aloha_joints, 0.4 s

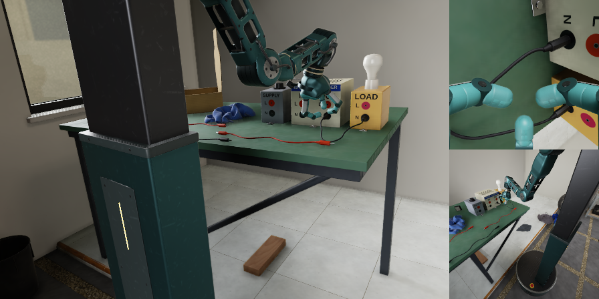R joints 10 23 86 20 -112 27, 572 -49 75, 54 -6 -84, 67 -57 47, 26, tips 0 -21 137, 19 11 137, -19 11 137. Torso joints 804. Base. Camera -436 -523 305, 70 65 -30, 66 -74 -8
[0.178, 0.394, 1.498, 0.341, -1.952, 0.473, 0.18, 0.000, -0.021, 0.137, 0.019, 0.011, 0.137, -0.019, 0.011, 0.137, 0.804, 0.000, 0.000, 0.000]

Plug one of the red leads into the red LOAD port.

[0.264, 0.265, 1.660, 0.486, -1.952, 0.725, 0.18, 0.000, -0.021, 0.137, 0.019, 0.011, 0.137, -0.019, 0.011, 0.137, 0.804, 0.000, 0.000, 0.000]
